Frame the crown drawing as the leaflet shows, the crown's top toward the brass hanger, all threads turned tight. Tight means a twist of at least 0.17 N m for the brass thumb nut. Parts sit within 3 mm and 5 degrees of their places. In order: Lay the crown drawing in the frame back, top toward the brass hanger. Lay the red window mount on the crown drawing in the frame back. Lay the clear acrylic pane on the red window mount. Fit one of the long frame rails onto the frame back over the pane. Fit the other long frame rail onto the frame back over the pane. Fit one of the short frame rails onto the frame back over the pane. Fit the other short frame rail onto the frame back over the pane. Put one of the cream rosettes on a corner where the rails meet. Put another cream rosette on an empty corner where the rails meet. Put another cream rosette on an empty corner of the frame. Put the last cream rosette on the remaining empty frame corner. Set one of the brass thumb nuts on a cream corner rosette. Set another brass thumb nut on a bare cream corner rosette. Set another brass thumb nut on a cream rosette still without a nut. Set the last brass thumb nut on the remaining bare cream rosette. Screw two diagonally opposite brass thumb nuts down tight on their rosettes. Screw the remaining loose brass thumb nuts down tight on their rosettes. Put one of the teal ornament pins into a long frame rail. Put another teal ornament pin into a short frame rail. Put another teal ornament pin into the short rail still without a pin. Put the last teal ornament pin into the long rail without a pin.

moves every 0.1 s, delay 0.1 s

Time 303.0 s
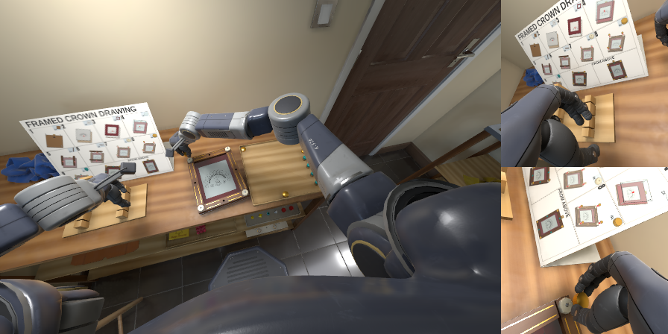C558 R431644358502600504412500547017t516531624i523560625m507565626r490542559l478541553e526568326 L408617295500600500570500428035t515478624i524429625m507428625r490460566l479461560e377550217 E487557

R501508498504501499500
R500509497505501498500
R500508498504500499500
R501508499
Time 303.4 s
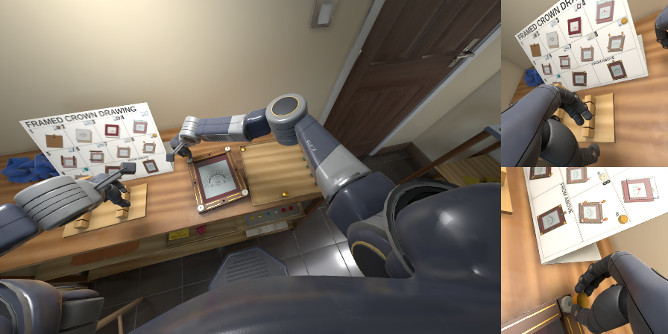C558 R431647357503600508412499547017t516531624i523560625m507565626r490542559l478541553e524568325 L408617295500600500570500428035t515478624i524429625m507428625r490460566l479461560e377550217 E487557

R502507500501500500500
R502505499
R501504498
R501504498
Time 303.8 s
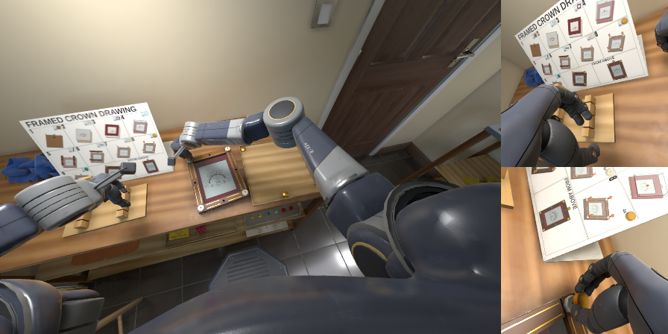C558 R431650358504599511412498547017t516531624i523560625m507565626r490542559l478541553e524570324 L408617295500600500570500428035t515478624i524429625m507428625r490460566l479461560e377550217 E487557

hold
hold
R502498499
R502492498
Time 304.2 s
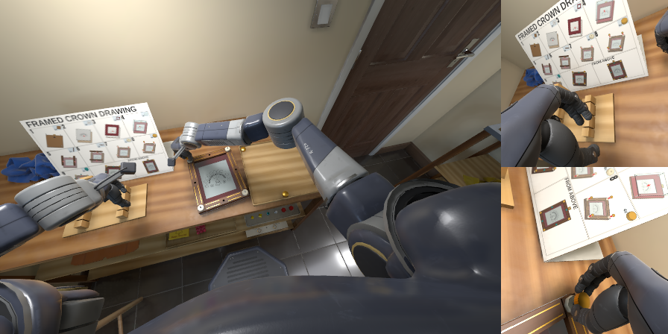C558 R431651358504599511412498547017t516531624i523560625m507564625r490542559l478541553e523570324 L408617296500600500570500428035t515478624i524429625m507428625r490460566l479461560e377550217 E487557

R502488498
R501486499e499491502
R502488500
R501491499
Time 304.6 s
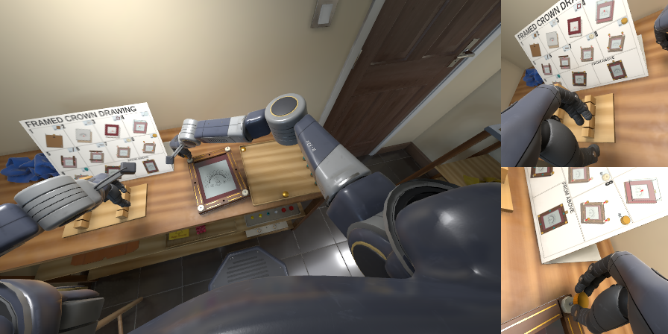C558 R431647357504599511412498547017t516531624i523560625m507564626r490542559l478541553e525567325 L408617295500600500570500428035t515478624i524429625m507428625r490460566l479461560e377550217 E487557

hold
hold
hold
R501503499502500499500
